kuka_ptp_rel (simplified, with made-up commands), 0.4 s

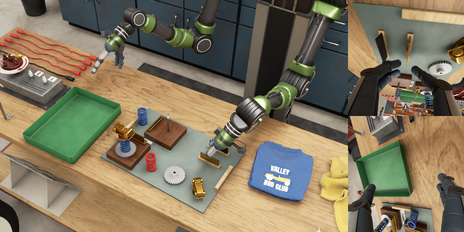R joints 34 10 119 21 -69 151, 568 -489 177, 35 -21 -91, -93 4 -37, 126, tips 0 -75 146, 12 74 147, -12 74 147. L joints -6 20 94 17 -72 -162, 644 64 90, -5 -45 -89, 100 0 -6, 21, tips 0 20 146, 12 -19 146, -12 -19 146. Torso joints 643. Base. Camera 1514 502 1232, -58 -40 -71, -56 83 -1

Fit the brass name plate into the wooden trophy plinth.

L: PTP_REL {A1 0.00, A2 -1.28, A3 -4.05, A4 0.59, A5 5.09, A6 -1.69}
L: GRIP(21.5)
